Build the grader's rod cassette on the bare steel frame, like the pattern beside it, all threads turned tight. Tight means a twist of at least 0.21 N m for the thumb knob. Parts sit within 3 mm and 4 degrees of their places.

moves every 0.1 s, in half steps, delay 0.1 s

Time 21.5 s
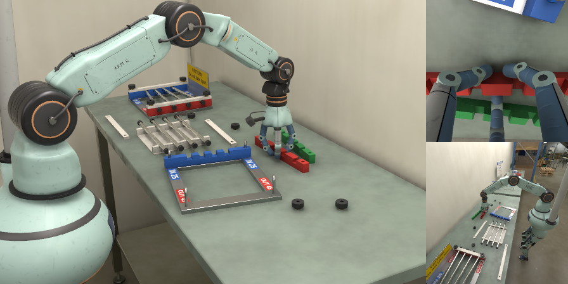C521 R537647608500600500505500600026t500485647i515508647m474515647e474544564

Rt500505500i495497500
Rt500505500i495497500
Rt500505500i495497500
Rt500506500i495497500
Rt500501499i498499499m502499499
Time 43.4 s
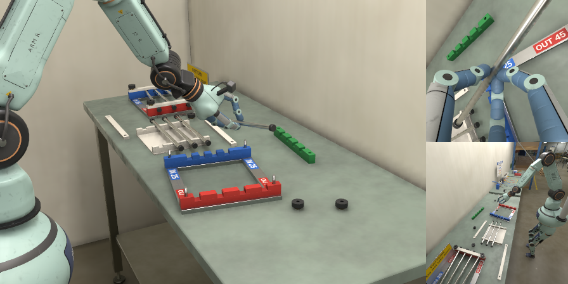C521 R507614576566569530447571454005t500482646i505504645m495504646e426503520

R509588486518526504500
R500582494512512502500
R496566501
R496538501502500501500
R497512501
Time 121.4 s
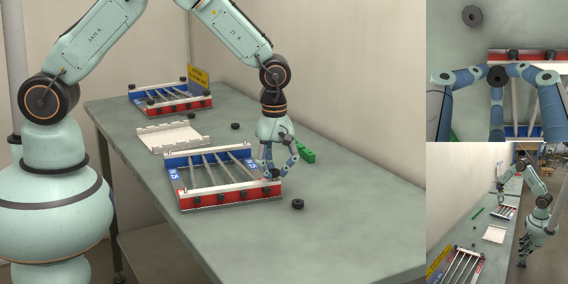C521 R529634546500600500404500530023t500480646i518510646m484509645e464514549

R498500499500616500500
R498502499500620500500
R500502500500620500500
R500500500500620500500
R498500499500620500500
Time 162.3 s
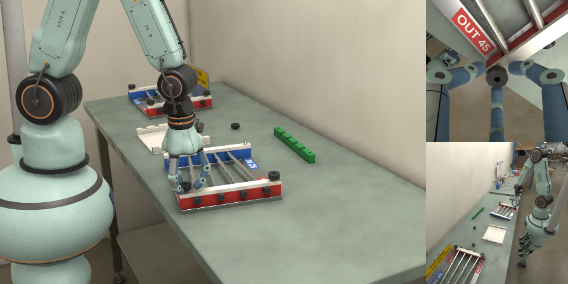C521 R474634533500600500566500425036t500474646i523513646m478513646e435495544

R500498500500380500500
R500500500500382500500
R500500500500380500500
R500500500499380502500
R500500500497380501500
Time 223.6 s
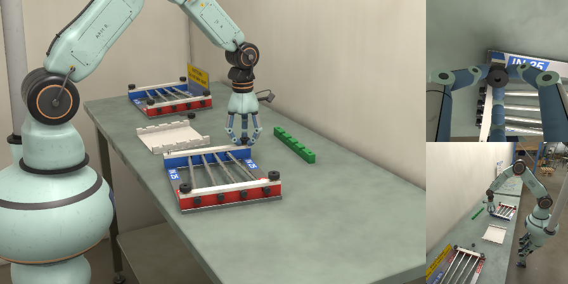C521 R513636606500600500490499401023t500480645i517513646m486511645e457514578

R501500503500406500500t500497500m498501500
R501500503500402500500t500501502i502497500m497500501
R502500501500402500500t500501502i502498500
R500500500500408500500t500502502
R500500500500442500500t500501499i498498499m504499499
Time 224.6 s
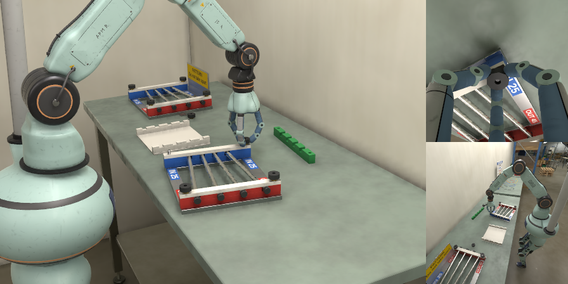C521 R513636607500600500563500423023t500482645i518509645m482510646e457514578

R498498499502594501500t500507497i486495494m514491493
R497500501500588500500t500508496i485494493m515491492
R497500501500554500500t500510495i483493492m517490491
R497498501500520500500
Ri483494492
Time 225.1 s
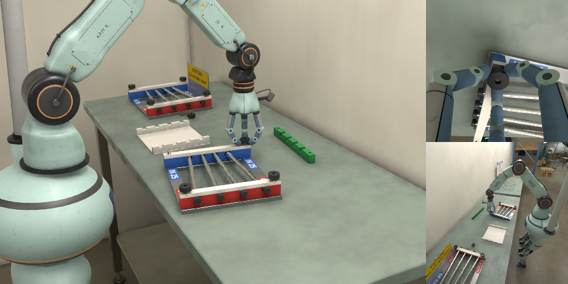C521 R514636607500600500494500400023t500482645i518509645m482510646e457515577

hold
Rt500507497i487495494m512492494
Rt500503499i495498498m504497498
R497498501500494500500t500499500i501500500m499501500
R497500501500462500500t500497500i503501500m497502500
R497500501500426500500t500497500i502501500
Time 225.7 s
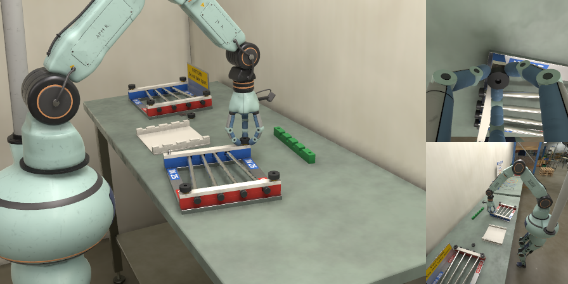C521 R514636607500600500493500400025t500481645i519510645m481511646e457514578

R498500499500410500500
R500500500500406500500t500501502i497500502m503498501
R500500500498406499500i497500501
R500500500498412499500t500502501i496499501
R500500500500444500500t500501499i497499498m503499498
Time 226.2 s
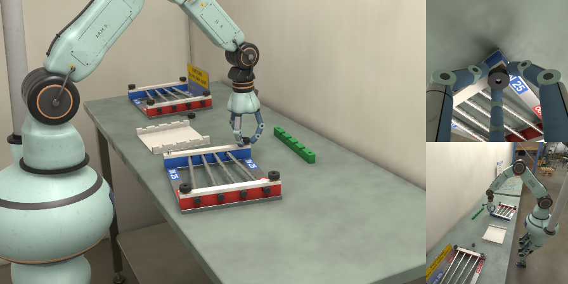C521 R513636607500600500566500424028t500480647i520511647m480511647e457514578

R502500501500486500500t500505497i492495496m508496496
R502500501500534500500t500501500i498498499m503500499
R500498500500572500500t500505498i493496497m509497497
R500498500502590501500t500510496i487494494m515492493
R500500500502594501500t500515493i480491490m520487489
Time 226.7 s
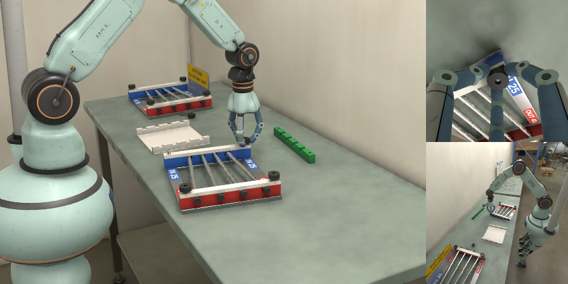C521 R513636607500600500564500423025t500481646i518509646m481511647e457514578

R500500500500594500500t500513494i480492490
R499500502500588500500t500511495i481496492m514484491
R497498501500554500500t500512494i481496491m513483491
R498498499500520500500t500511495i482497492m511483492
Rt500510495m511485492
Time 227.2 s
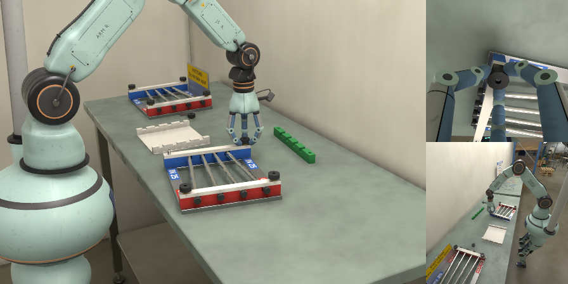C521 R514636607500600500494500400022t500482646i518508646m484512646e457515578

Rt500510496i484497493
Rt500508497i488497495m509491495
R496500501500500500500t500503499i496499499m503496499
R496500501500494500500t500499500i501500500m500501500
R496500501500462500500t500497500i503501500m497502500
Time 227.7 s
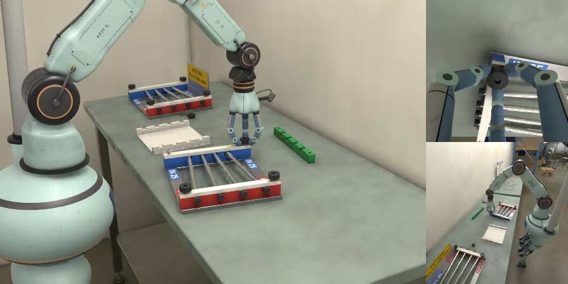C521 R514636607500600500492500400023t500482646i518509646m483512647e457515578

R497500501500426500500t500495500i504502500m496502500
R499500502500410500500t500494500i504503500m494502500
R500500500500406500500t500502500i500501500m503497500
R500500500500406500500t500505499i493497498m506495498
R500500500500412500500t500504500i495498500m504497500
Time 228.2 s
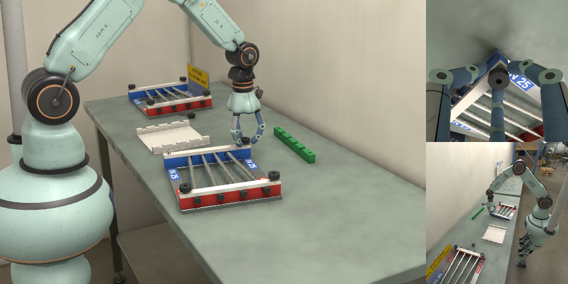C521 R513636607500600500552500414034t500476647i522512647m478513647e457514578

R500500500500444500500t500500501i498499500m501499500
R500500500500486500500t500504498i495497497m508497497
R500500500500536500500t500509496i490494494m513494494
R502500501500574500500t500509496i488493494m514493493
R502500501500590500500
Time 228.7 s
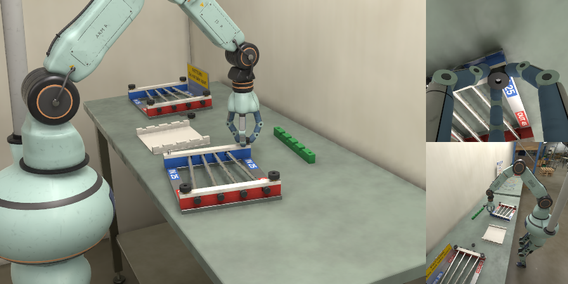C521 R513636607500600500575500434024t500481646i518510646m482510646e457514577

R500498500500592500500t500508496i487495494m513492493
R500498500500592500500t500510495i485494493m515491492
R500498500500586500500t500511495i483493492m516490491
R498498499500556500500t500510496i485494493m515491492
Rt500508497i487496494m512492494
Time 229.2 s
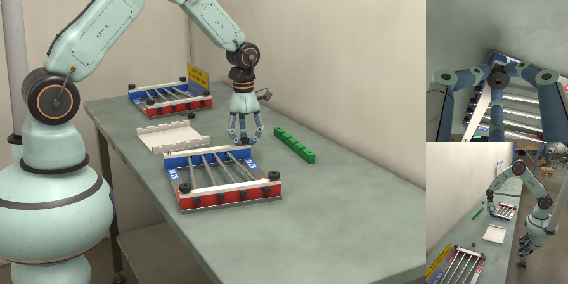C521 R513636607500600500501500400023t500482645i518509645m482510646e457515578

hold
R498498499500500500500t500510495i484495492m514491492
Rt500508496i487496494m511493494
Rt500503499i496498498m504497498
R498498499500494500500t500499500i501500500m499501500
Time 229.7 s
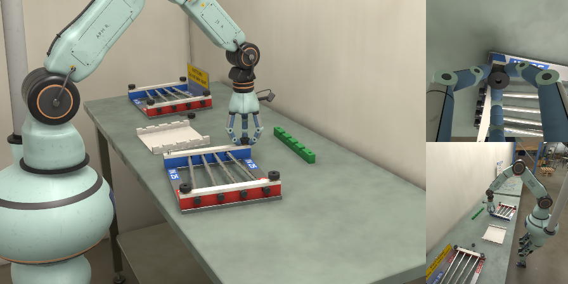C521 R513636607500600500492500400023t500482646i518509646m482510646e457515578

R498498499500458500500t500497500i503502500m497502500
R498500499500416500500t500495500i503502500m496502500
R500500500500398500500m497502500
R502500501500394500500t500498500
R500500500498394499500t500499500
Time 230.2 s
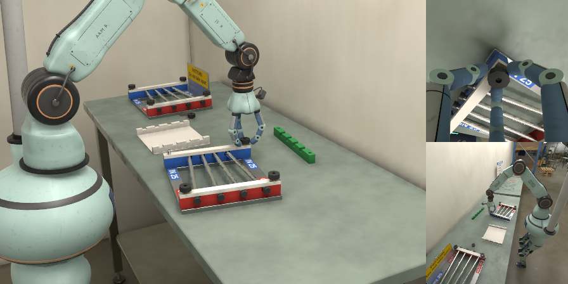C521 R513636607500600500542500409032t500476646i522511646m479512646e457514577

R500500500498392499500t500498500i501501500m499501500
R499500502500392500500
R500500500499392502500t500503501i497499501m504498501
R500500500497394501500i497499501m504498501
R500500500500402500500t500504500i496499500m504498500
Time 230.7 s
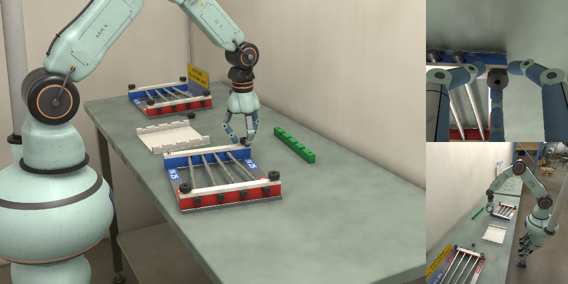C521 R513636607500600500599500487034t500475646i522512646m478512646e457514577

R500500500500436500500m502499500
R502500501500482500500t500504498i495497498m508498497
R501500503500542500500t500508497i489494495m514494494
R499500502500592500500t500512494i485491492m518491490
R499500502500614500500t500513494i485492492m518489490
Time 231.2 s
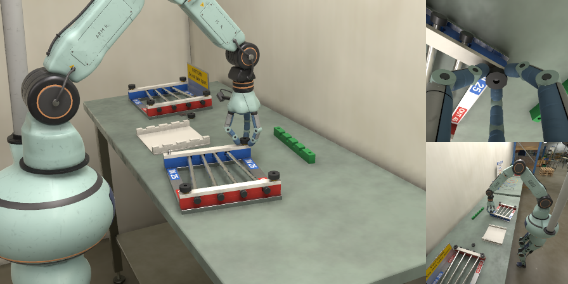C521 R513636607500600500598500521025t500480646i517509645m481511647e457514577

R499500502502618501500m518488489
R497498501503616499500
R497498501501616498500i485491492m518487490
R497498501500608500500m517487490
R499498502500602500500
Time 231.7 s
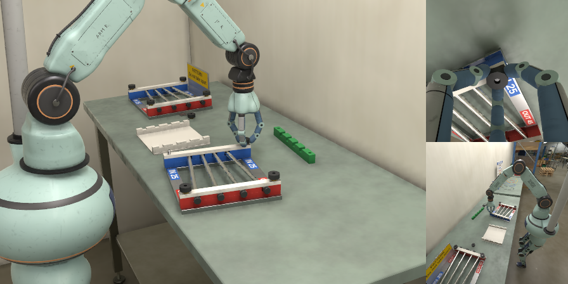C521 R513636607500600500566500425023t500481645i517509645m482512646e457514577

R499498502502596501500
R499498502502588501500i482494491m515485490
R499498502500556500500m513483491
hold
Ri480496490
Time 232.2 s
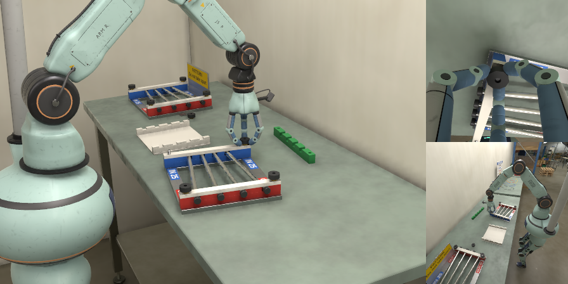C521 R513636607500600500494500400023t500481645i519507646m484512646e457515577

hold
R499498502500506500500t500513494i478496489m514484490
R499498502500524500500i477495488
R499498502501542498500i476495488m515483489
R499498502501550498500
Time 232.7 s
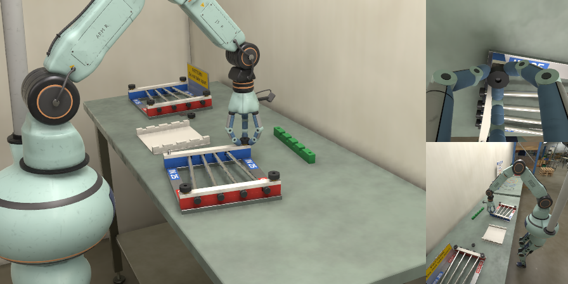C521 R513636607500600500486500401023t500482645i519508645m484510646e457515578

R499498502502548501500
R499498502502532501500
Ri476497488m514484489
hold
hold
